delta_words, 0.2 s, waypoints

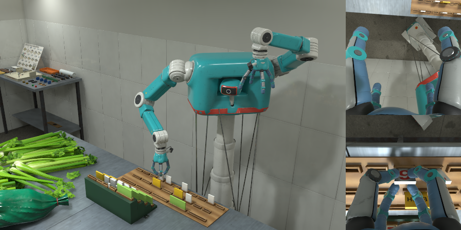R -59 1014 1751, 0 100 -1, 8 -1 -100, 23, tips 0 -18 123, 19 0 123, 0 19 123, -19 0 123. L 366 442 1505, 0 100 0, -99 0 -14, 126, tips 0 73 123, 73 0 123, 0 -73 123, -73 0 123. Base. Camera 1063, 0 36 93, 100 -1 0

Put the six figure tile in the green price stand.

R down 10 tipaway 0 close 23t500510500i488500500m500489500r510500500 L left 1 down 1 B500500500
